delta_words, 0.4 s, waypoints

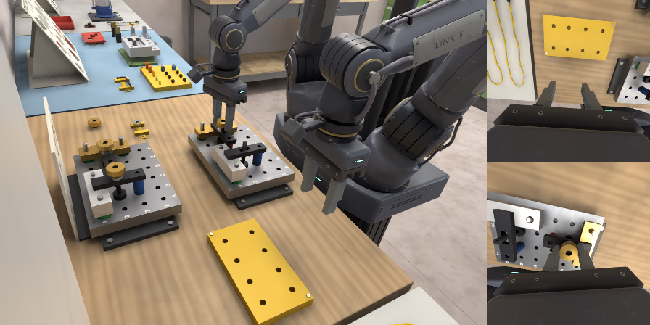R -18 435 793, 0 100 0, -70 0 71, 33. L 155 367 444, 0 100 0, -46 0 89, 50. Base. Camera 540, 5 57 82, 100 -8 0

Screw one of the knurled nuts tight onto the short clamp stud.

R left 1 tipaway 1 cw 50 close 33 L right 0 tipaway 0 B500500500
